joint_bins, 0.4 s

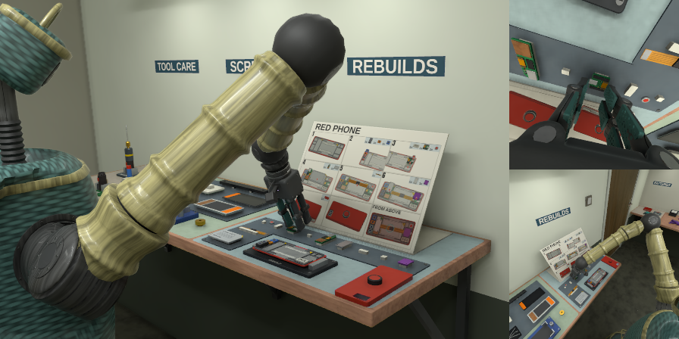R joints 138 26 45 117 -82 -49 76, 717 -57 38, 40 3 -91, -7 100 0, 29. Torso joints 442. Camera -222 -1063 494, 61 76 -23, 77 -63 -4

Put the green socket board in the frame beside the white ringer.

130 130 131 127 132 124 124 58 128
